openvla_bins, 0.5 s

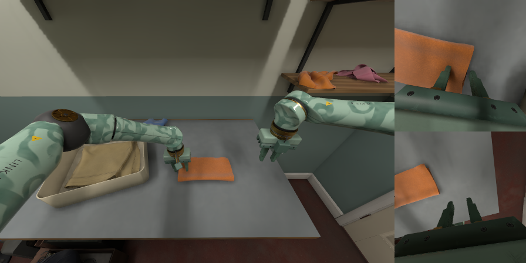R 261 97 489, 0 76 64, 100 5 -6, 31. L -76 178 630, 9 77 64, -100 8 5, 44. Base. Head 0 40. Camera 557, 0 -77 -64

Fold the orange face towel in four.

128 128 128 128 128 128 71 128 128 128 128 127 127 14 128 128 128 128 128
